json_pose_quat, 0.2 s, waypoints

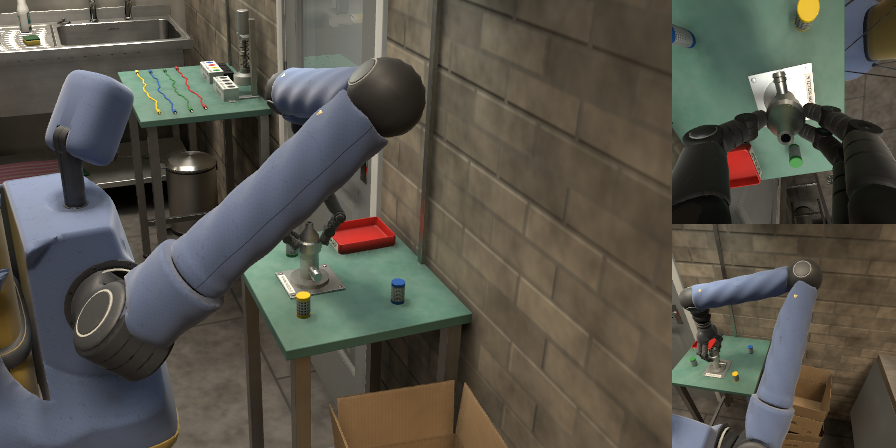R 545 69 993, 0 0 -100, -93 36 0, 41, tips 0 -32 175, 15 33 177, -15 30 177. Camera -115 -1372 1789, 40 80 -43, 90 -45 1
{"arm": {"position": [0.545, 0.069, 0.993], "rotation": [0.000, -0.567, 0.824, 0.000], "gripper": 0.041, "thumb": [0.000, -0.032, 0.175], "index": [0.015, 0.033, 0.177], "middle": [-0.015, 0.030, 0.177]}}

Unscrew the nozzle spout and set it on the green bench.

{"arm": {"position": [0.543, 0.068, 0.993], "rotation": [0.000, -0.713, 0.701, 0.001], "gripper": 0.026, "thumb": [0.000, 0.008, 0.158], "index": [0.015, 0.000, 0.166], "middle": [-0.015, 0.001, 0.166]}}
